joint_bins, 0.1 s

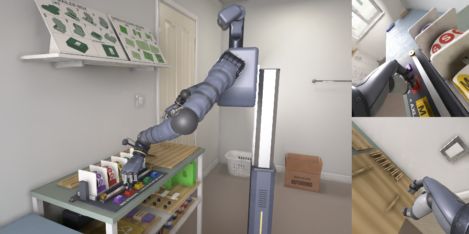R joints 59 75 -85 118 37 -50 63, 479 -331 193, 0 1 -100, 100 0 0, 46, tips 15 16 124, 24 77 125, 7 77 126, -10 40 66, -21 39 60. L joints 33 46 -67 89 20 -90 126, 464 369 32, 2 2 -100, -21 -98 -2, 0, tips 14 -43 123, 23 -49 125, 6 -51 124, -10 -42 58, -22 -41 52. Torso joints 901. Base. Camera 26 1241 492, 25 -96 -16, -97 -25 0

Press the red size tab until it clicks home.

128 128 128 128 128 128 128 121 128 128 128 128 128 128 128 128 128 128 128 128 128 128 128 128 128 128 128 128 128 128 1 128 128 128 128 128 128 128 128 128 128 128 128 128 128 128 128 128 128 128
